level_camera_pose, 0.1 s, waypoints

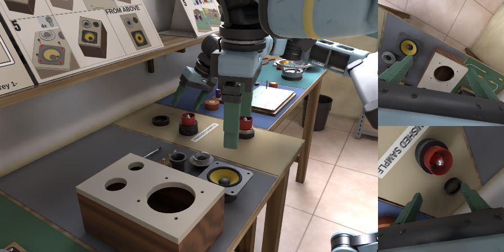R -18 389 982, -46 89 4, -78 -38 -50, 80. L 76 216 456, 0 100 0, -32 0 -95, 110. Base. Camera 1250, -1 43 90, 100 2 0
R496597496454589504422462450080 L519554364500600500468500405110 B500500500

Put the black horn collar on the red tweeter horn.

R484601501442581505470485406080
